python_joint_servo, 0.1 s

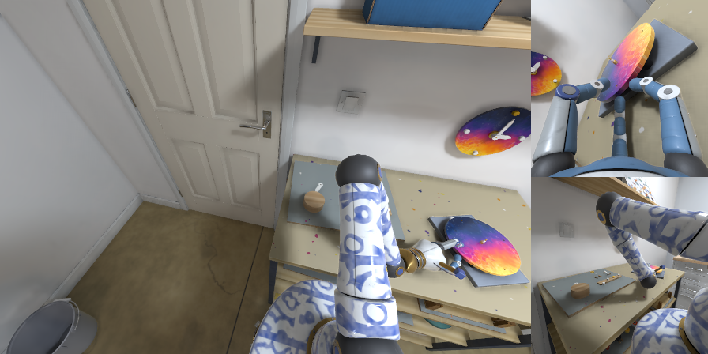R joints -12 63 -39 136 -139 66 27, 422 -350 48, 46 -88 -12, -17 5 -98, 29, tips 0 -24 146, 20 13 146, -17 10 146. Torso joints 522. Base. Camera 17 171 685, 65 17 -74, 25 -97 0
arm.servo_j([-0.212, 1.108, -0.675, 2.381, -2.420, 1.155, 0.464])
arm.gripper.move(0.029)
arm.move_thumb(0.000, -0.024, 0.146)
arm.move_index(0.020, 0.013, 0.146)
arm.move_middle(-0.017, 0.010, 0.146)
torso.move(0.522)
base.move(0.000, 0.000, 0.000)

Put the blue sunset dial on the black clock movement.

arm.servo_j([-0.249, 1.006, -0.721, 2.439, -2.450, 1.132, 0.424])
arm.gripper.move(0.041)
arm.move_thumb(0.000, -0.026, 0.146)
arm.move_index(0.029, 0.015, 0.146)
arm.move_middle(-0.022, 0.013, 0.147)
